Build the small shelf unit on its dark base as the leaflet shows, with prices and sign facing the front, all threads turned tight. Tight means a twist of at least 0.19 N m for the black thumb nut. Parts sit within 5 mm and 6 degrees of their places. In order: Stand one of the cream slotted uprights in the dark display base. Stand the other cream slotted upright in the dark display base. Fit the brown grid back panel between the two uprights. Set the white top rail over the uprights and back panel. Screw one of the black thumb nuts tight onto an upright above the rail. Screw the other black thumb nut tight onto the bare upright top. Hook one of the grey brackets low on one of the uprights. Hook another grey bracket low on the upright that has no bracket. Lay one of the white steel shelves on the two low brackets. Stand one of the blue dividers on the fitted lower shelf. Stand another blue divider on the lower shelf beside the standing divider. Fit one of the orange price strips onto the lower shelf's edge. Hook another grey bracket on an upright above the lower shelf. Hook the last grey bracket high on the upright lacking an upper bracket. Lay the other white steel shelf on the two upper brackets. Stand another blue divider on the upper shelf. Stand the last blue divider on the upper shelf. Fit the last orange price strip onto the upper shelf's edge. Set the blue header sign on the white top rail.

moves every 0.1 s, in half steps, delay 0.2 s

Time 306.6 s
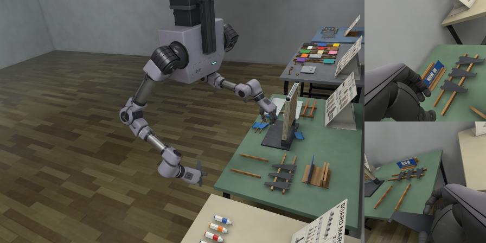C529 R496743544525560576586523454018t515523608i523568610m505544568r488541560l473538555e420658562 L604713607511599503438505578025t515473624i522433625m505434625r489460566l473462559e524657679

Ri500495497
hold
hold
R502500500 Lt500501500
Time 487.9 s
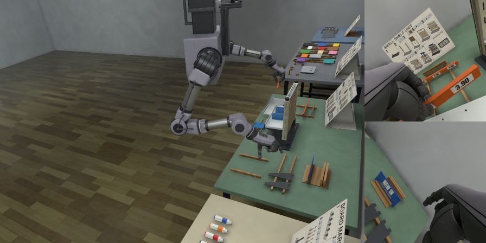C529 R589717535523596482596475487063t515493624i525600626m505543574r489540566l473537559e479685572 L664717759497600503406496534003t515463624i521445625m505445625r488457556l472460551e566642759

L478514438498508502500
L473516424498510502500
L468518412498510502500
L463518403498508502500
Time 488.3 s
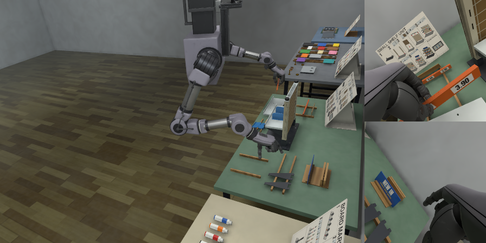C529 R589717536523596482596475487063t515493624i525600626m505543574r489540566l473537559e479685572 L660719750496600503407495538003t515463624i521445625m505445625r488457556l472460551e564642760

L459518399498508500500
L457516401498510500500
L451516402496510500500
L449514404496508498500
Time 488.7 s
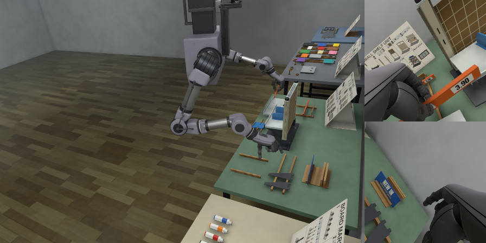C529 R589717536523596482596475487063t515493624i525600626m505543574r489540566l473537559e479685572 L652722730496600502410495543003t515463624i521445625m505445625r488457556l472460551e558647758

L442510408498508498500
L442508410498508496500
L438506411496506496500
L438506413496504496500
